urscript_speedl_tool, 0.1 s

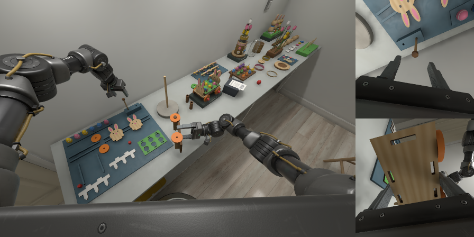R 7 631 365, -99 0 -11, 0 -100 -1, 99. L -344 562 589, 1 97 26, -100 0 6, 63. Base. Camera 749, 0 81 59, 100 0 0

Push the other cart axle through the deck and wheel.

speedl(in_tool([0.000, 0.000, 0.000, 0.00, 0.00, 0.00]), a=5) # right
rq_move(48) # right
speedl(in_tool([0.023, -0.002, 0.095, 0.00, 0.00, 0.00]), a=5) # left
rq_move(181) # left
set_base([0.000, 0.000, 0.00])
